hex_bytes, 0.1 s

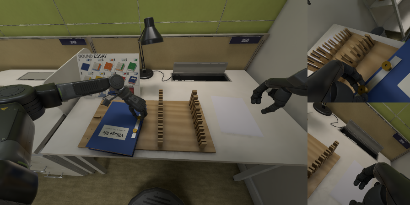R 365 295 262, 0 100 0, 5 0 100, 30, tips 15 25 124, 24 69 125, 7 69 126, -10 40 66, -21 39 59. L -94 497 372, 1 100 0, -93 1 36, 12, tips 18 -32 124, 24 -62 126, 6 -57 125, -10 -43 56, -22 -42 51. Base. Head 13 40. Camera 559, -2 72 69, 100 2 0

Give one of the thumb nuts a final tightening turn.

800800800800800800B0B800800800800800800800800800800800800800800800800800800800800800D6D7FE80D8018007E6803800800800800800800800800800800800800800800
